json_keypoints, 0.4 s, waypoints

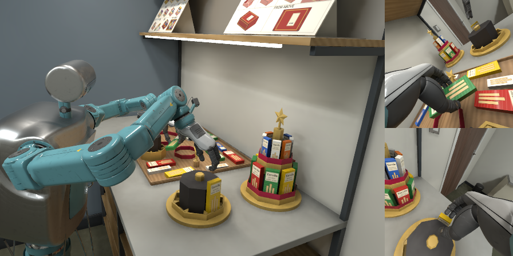R 619 -155 193, 19 30 -94, 62 -78 -12, 35, tips 15 22 124, 22 71 126, 4 72 125. L 512 242 103, 24 -15 -96, -84 46 -28, 40, tips 15 -18 125, 21 -73 125, 4 -74 125. Base. Camera 527 -943 568, 5 95 -32, 100 -4 3
{"right": {"points": [596.3, -190.0, 304.9, 602.2, -133.2, 195.9, 636.3, -175.9, 189.3], "thumb": [14.6, 21.6, 124.4], "index": [21.6, 71.3, 125.5], "middle": [4.0, 71.9, 125.3]}, "left": {"points": [483.3, 259.8, 218.1, 486.3, 255.9, 94.5, 537.1, 228.0, 111.3], "thumb": [14.7, -18.1, 124.6], "index": [21.2, -73.0, 125.3], "middle": [4.2, -74.0, 124.8]}, "base": [0.0, 0.0, 0.000]}

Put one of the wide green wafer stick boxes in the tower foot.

{"right": {"points": [600.0, -161.4, 318.7, 571.2, -94.6, 219.4, 609.8, -129.2, 200.3], "thumb": [14.8, 21.2, 124.4], "index": [21.5, 70.6, 125.5], "middle": [4.0, 72.1, 125.3]}, "left": {"points": [431.7, 170.8, 238.5, 456.8, 171.5, 119.0, 481.6, 135.9, 132.7], "thumb": [16.1, -29.1, 122.9], "index": [20.8, -65.5, 123.6], "middle": [4.2, -70.4, 124.0]}}
